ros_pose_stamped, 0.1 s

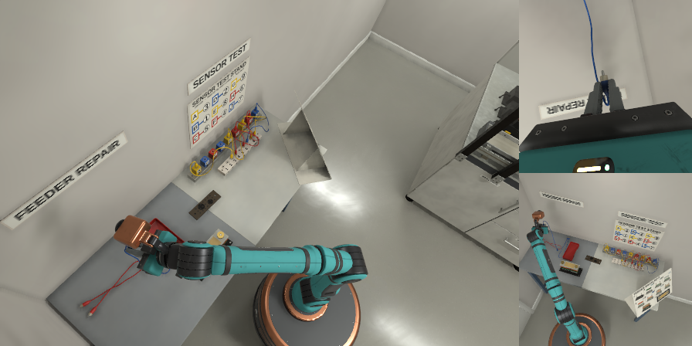R 643 489 453, 80 33 -50, -38 93 0, 12. Camera 302 538 1339, 22 -48 -85, -77 -62 15
pose: {position: {x: 0.6428, y: 0.4888, z: 0.4532}, orientation: {x: -0.168, y: 0.850, z: 0.096, w: 0.490}}
gripper: {position: 0.0123}

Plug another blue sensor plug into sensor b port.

pose: {position: {x: 0.6428, y: 0.4890, z: 0.4530}, orientation: {x: -0.168, y: 0.850, z: 0.096, w: 0.490}}
gripper: {position: 0.0000}
